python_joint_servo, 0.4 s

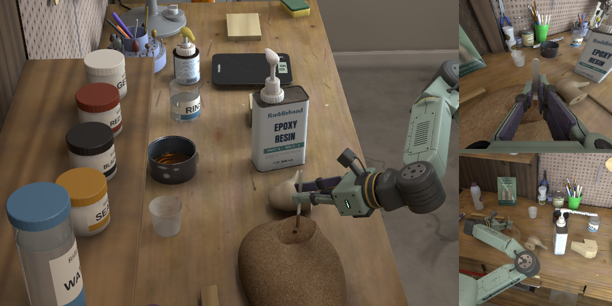R joints 64 108 -74 131 -128 104 98, 737 -91 1048, 72 -52 -46, -59 -81 -1, 8. Torso joints 611. Base. Camera 952 1031 1980, -5 -80 -59, -100 7 0
arm.servo_j([1.113, 1.885, -1.295, 2.288, -2.232, 1.813, 1.716])
arm.gripper.move(0.008)
torso.move(0.611)
base.move(0.000, 0.000, 0.000)

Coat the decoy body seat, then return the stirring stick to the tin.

arm.servo_j([1.064, 1.889, -1.325, 2.227, -2.250, 1.798, 1.709])
arm.gripper.move(0.000)
